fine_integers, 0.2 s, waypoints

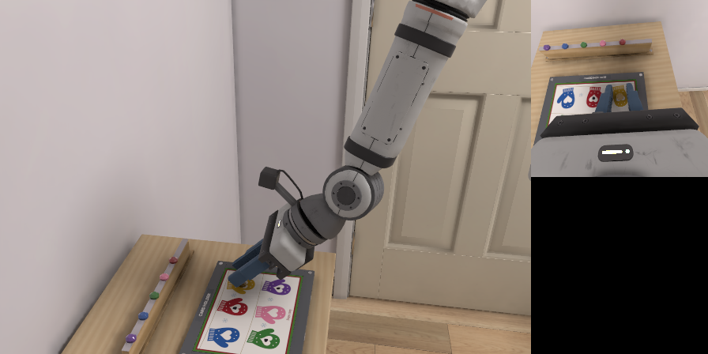R 714 147 37, 71 -12 -69, -17 -99 0, 24. Camera 683 790 548, -1 -88 -48, -100 2 -1
71362,14658,3714,28192,-2377,12104,2426

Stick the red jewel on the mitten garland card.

74458,13793,6285,28194,-2362,12114,2426
